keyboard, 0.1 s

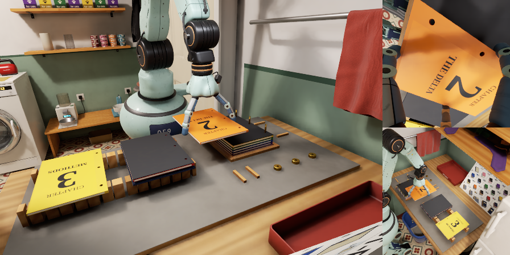R 27 265 652, 1 100 3, 41 3 -91, 142, tips 0 -87 143, 81 45 140, -80 45 140. Base. Camera 363, -2 40 92, 100 4 0

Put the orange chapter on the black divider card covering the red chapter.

> a19 s13
